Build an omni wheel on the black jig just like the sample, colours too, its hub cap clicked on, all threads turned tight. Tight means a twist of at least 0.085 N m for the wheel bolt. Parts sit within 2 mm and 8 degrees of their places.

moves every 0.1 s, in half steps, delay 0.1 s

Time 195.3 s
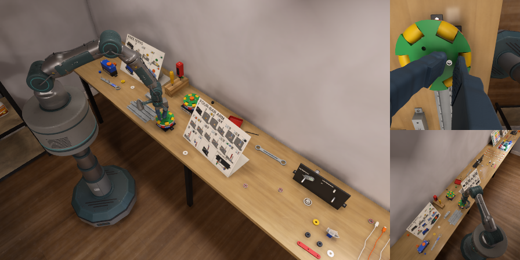C550 R443831557500600500414500450015e397683548

R501498494500426500500
R503498495500426500500
R503496495500424500500
R508500497500424498500
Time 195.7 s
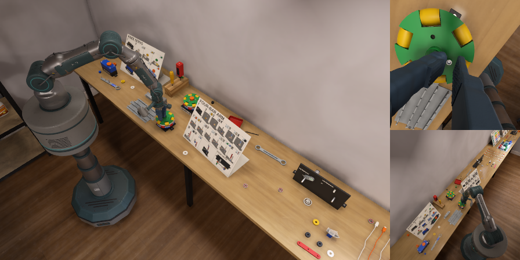C550 R443831556499600500451500413015e397683547

R514502500500426498500
R515504508498442498500
R509502519498470500500
R500502522500492500500
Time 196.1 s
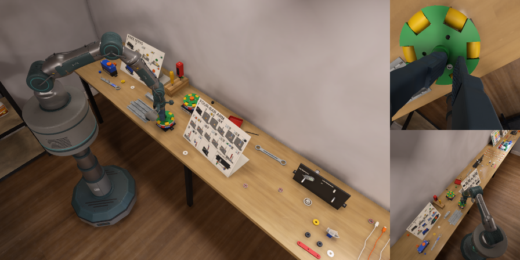C550 R446832557500600500495500400014e398685548

R492502524
R488504524502506498500
R485506523502514500500
R485508523502520500500
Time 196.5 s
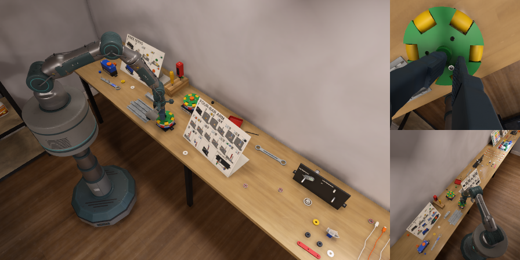C550 R446831557500600499494499400015e397685549

R485508523502522502500
R487508522502522502500
R487508522504524501500
R488508524504524501500
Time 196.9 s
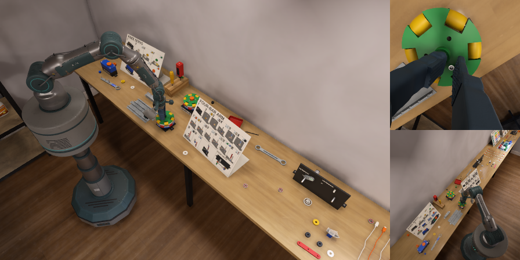C550 R446831557501600498482498402015e397685550

R488508524505524503500
R490508526505524503500
R490508526504526501500
R492508528504526501500
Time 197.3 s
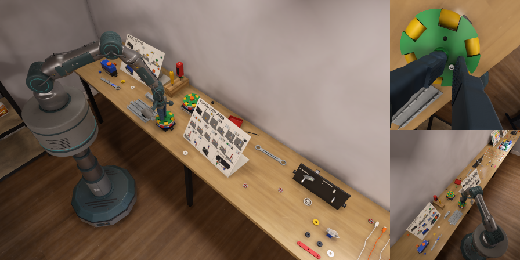C550 R445831557500600498467498405015e397685550

R492508528504524501500
R494508527506524501500
R496508527506526501500
R497508529506526501500
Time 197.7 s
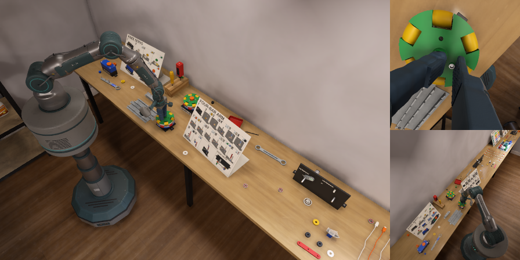C550 R445831557500600498454498411015e397685550

R499508529504524501500
R501508528504524501500
R501508528506524499500
R502508528506526499500
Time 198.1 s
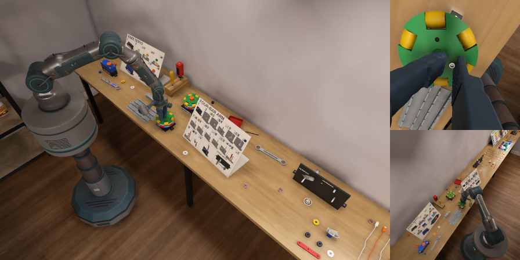C550 R444831557499600497441497419015e397685551

R504508528506526499500
R506508527506520499500
hold
hold
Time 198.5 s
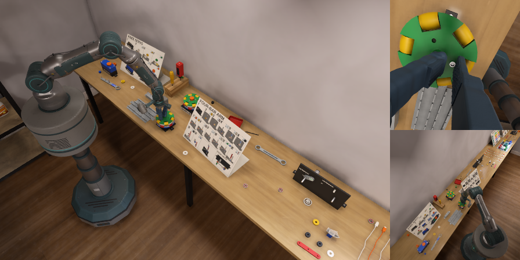C550 R444831558499600497431497428015e397685551

R502506512
R496504501
R491500497
R487496496
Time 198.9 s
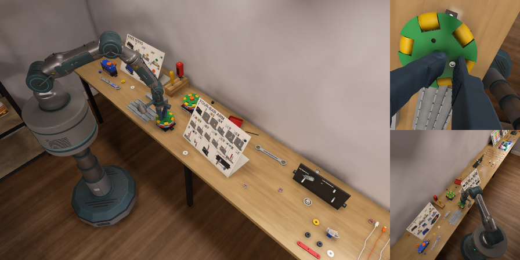C550 R444831558500600499431499428015e397685550

R486494498
hold
hold
hold
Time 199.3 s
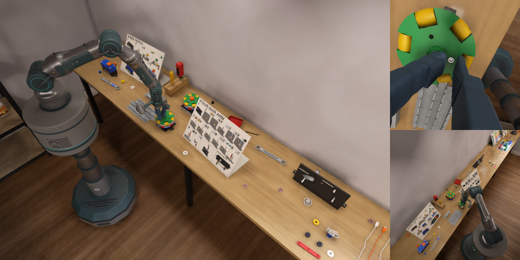C550 R442831558500600500430500428015e397683549

hold
hold
R498498498
R497498496
hold
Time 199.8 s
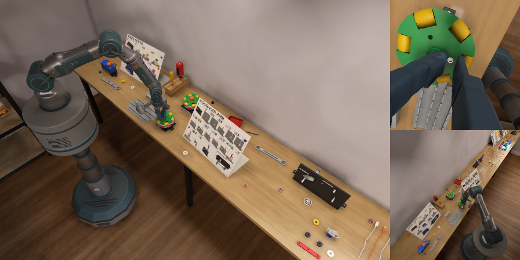C550 R442831557500600500430500429015e397683549

hold
hold
R498474498
R495454507500504500500
R483458545500518500500
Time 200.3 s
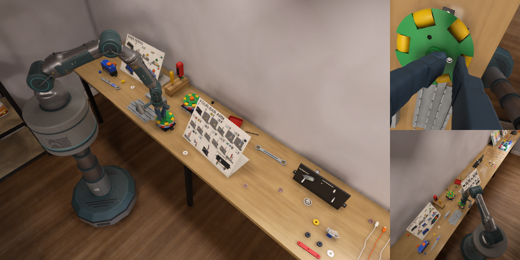C550 R442830557500600500430500429015e396682548

R465484587500536500500
R459502612500544500500
R461506610500544500500
R460508606502542500500
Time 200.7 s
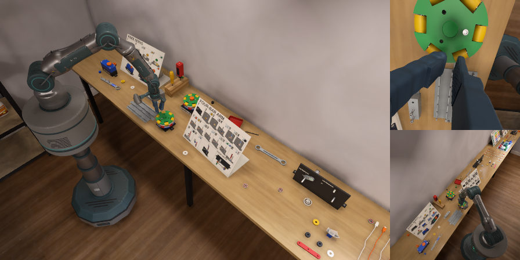C550 R437825571500600500417500445015e392677558

R460508604502542500500
R460508604502542500500
R462510603502542500500
R462510603502542502500
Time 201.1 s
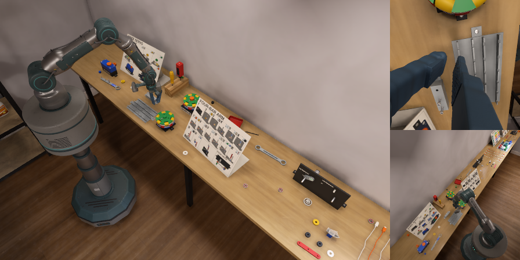C550 R429827593500600499404500472015e387679573

R460508604502542502500
R462508603504542499500
R461512597502540500500
R468520580502534500500
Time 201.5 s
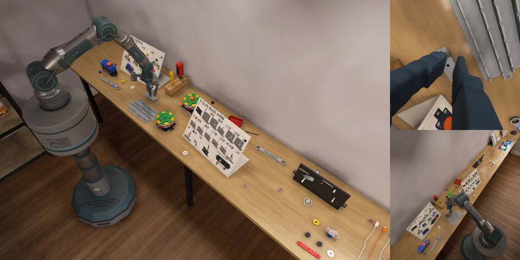C550 R422830615500600499400500502015e381683586

R477528560502526500500
R487532531
R494528511502504500500
R498516498
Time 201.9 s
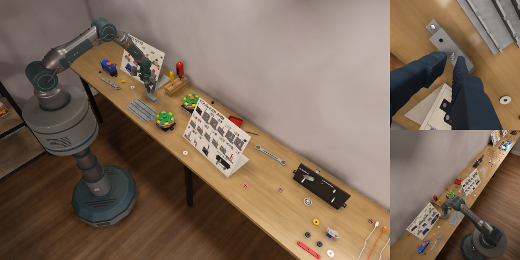C550 R417835628500600499402500521015e377691595

hold
hold
R500496498
hold
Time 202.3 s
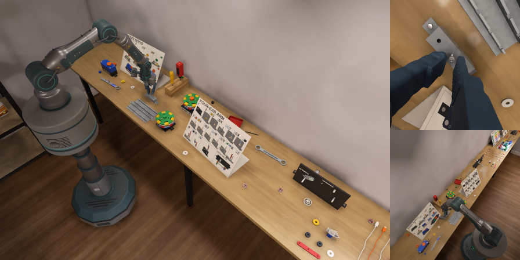C550 R417838628500600500402500521015e378692595

hold
R500510498
R500522498502500500500
R499528496
R497524496
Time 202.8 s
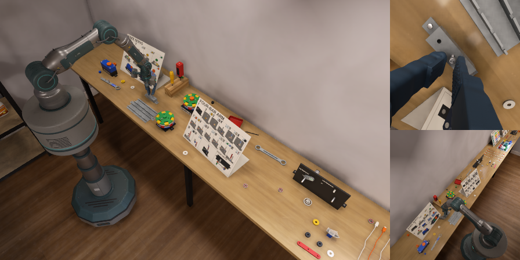C550 R417840628500600500402500521015e378695595

R498512498
hold
R498498498
R497498496500500500485
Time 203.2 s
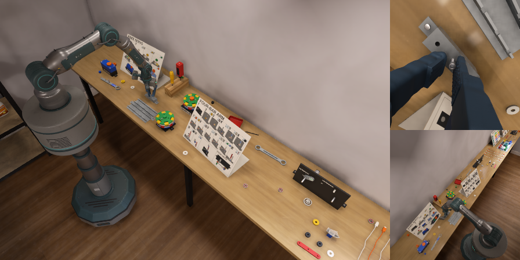C550 R417844628500600500402500521015e379698595

hold
hold
hold
hold
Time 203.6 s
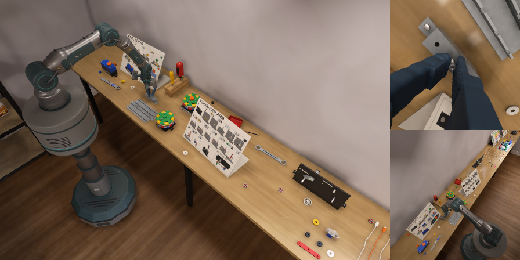C550 R417844628500600500402500521009e379698595

hold
R500466498
R499436496500502500500
R507410483500508500500
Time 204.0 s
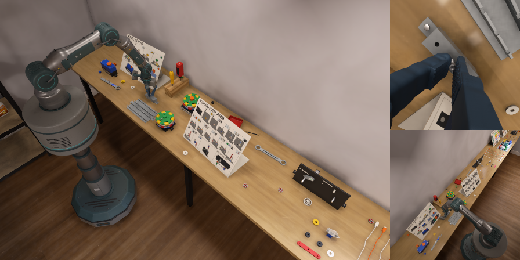C550 R417842628500600500402500521008e379696595

R516410463500518502500
R531426438500532502500
R542450418500544502500
R547470405500550502500
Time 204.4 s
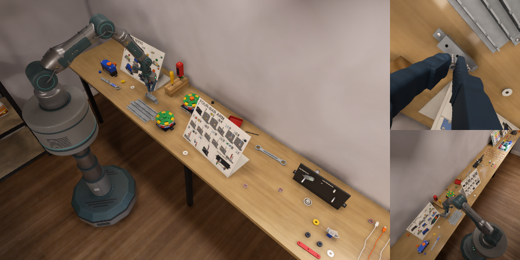C550 R421826622500600501405500533008e378682589

R551480403500554502500
R547488401500554502500
R549488401500552500500
R549488401500552500500
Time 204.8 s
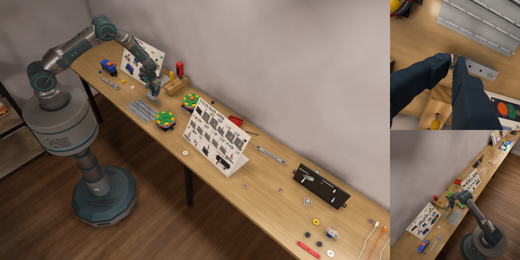C550 R431822602498600502424497565008e385678576

R549488401500554500500
R549490403500554500500
R548492407500550500500
R540502419500542500500
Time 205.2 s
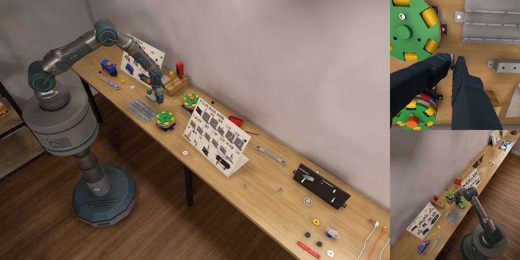C550 R441820583499600503453497588008e390677562

R530512436500534498500
R517522465500518498500
R504524487
R498516498
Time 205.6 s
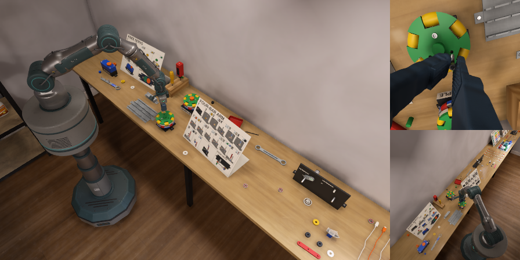C550 R448822570499600504476496597008e394680554

hold
R498498498
R498498498500502500500
hold
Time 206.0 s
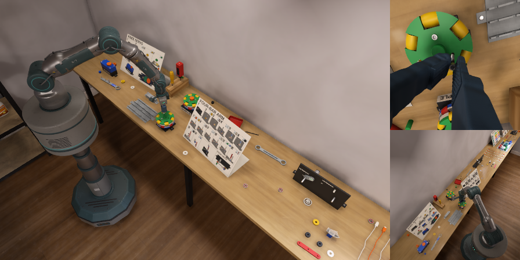C550 R448825570500600503476497597008e395682554

R498498498500500500500
hold
R498502498
R498508498
R498512498
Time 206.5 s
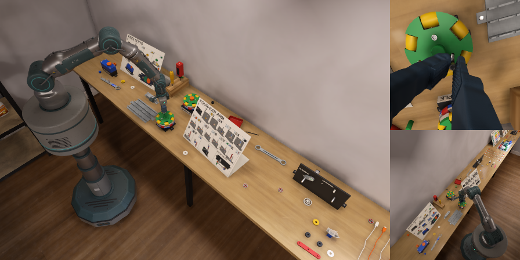C550 R448825570500600503476497597008e395682554

R498510498500500498500
hold
hold
hold
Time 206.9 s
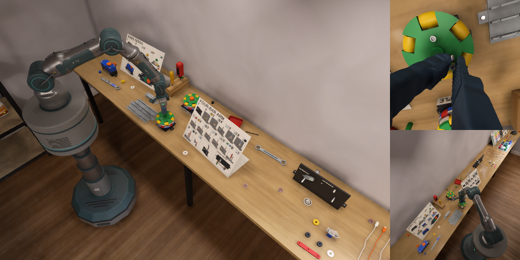C550 R448827570500600503476497597008e396684555

hold
R498508498
R498518498
R497524496
R498520498
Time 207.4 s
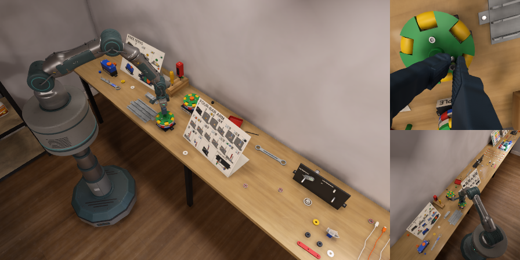C550 R448830570500600503476497597008e396685555

R498512498
hold
hold
R500498498500500500510
R500498498500500500507
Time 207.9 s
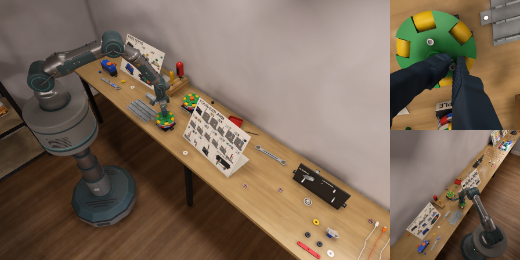C550 R448832570500600503476497597008e397688555

hold
hold
hold
R495504497
